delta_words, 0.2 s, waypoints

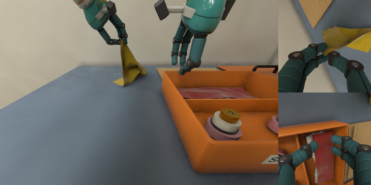R 111 71 273, 1 92 38, 0 -38 92, 23, tips 0 -21 145, 12 19 146, -12 19 146. L -69 27 450, 48 70 53, -49 71 -50, 0, tips 0 4 145, 12 -3 148, -12 0 146. Base. Head 0 30. Camera 202, 0 50 87, 100 0 0

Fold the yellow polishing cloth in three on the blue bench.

R down 1 tipaway 1 close 1t500500500i500501500m500501500 L left 1 up 1 near 1 ccw 2t500483490i500517492m500512494 B500500500
